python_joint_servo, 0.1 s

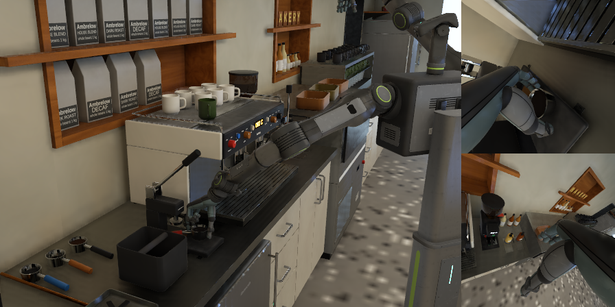R joints 129 11 21 15 -110 22, 699 9 883, 0 0 -100, 100 0 0, 114, tips 18 -13 147, 25 124 148, 5 125 149, -15 125 145, -33 123 122. L joints -39 74 76 51 -21 24, 203 919 46, -21 23 -95, -88 -48 7, 92, tips 18 -1 148, 28 -110 149, 7 -111 149, -12 -48 78, -26 -46 71. Torso joints 935. Camera -1355 1319 892, 90 -31 -31, -32 -95 0
right.servo_j([2.258, 0.195, 0.371, 0.256, -1.925, 0.383])
right.gripper.move(0.114)
right.move_thumb(0.018, -0.013, 0.147)
right.move_index(0.025, 0.124, 0.148)
right.move_middle(0.005, 0.125, 0.149)
right.move_ring(-0.015, 0.125, 0.145)
right.move_little(-0.033, 0.123, 0.122)
left.servo_j([-0.683, 1.297, 1.333, 0.883, -0.366, 0.423])
left.gripper.move(0.092)
left.move_thumb(0.018, -0.001, 0.148)
left.move_index(0.028, -0.110, 0.149)
left.move_middle(0.007, -0.111, 0.149)
left.move_ring(-0.012, -0.048, 0.078)
left.move_little(-0.026, -0.046, 0.071)
torso.move(0.935)

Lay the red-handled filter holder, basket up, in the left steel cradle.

right.servo_j([2.257, 0.196, 0.373, 0.257, -1.926, 0.383])
left.servo_j([-0.680, 1.291, 1.331, 0.867, -0.366, 0.430])
left.gripper.move(0.093)
left.move_thumb(0.018, 0.000, 0.148)
left.move_index(0.028, -0.111, 0.149)
left.move_ring(-0.012, -0.047, 0.079)
left.move_little(-0.025, -0.047, 0.071)
